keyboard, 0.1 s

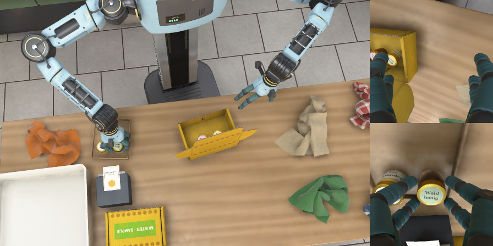R -287 1363 384, 1 99 -17, 100 0 4, 37, tips 19 -27 131, 19 27 131, -19 27 131, -19 -26 131. L 240 1260 534, -25 96 -11, 91 27 32, 112, tips 19 66 131, 19 -66 131, -19 -66 132, -19 66 131. Base. Camera 1411, -2 94 33, 100 2 0

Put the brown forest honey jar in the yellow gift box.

R> f1 x19 index 0 1 0
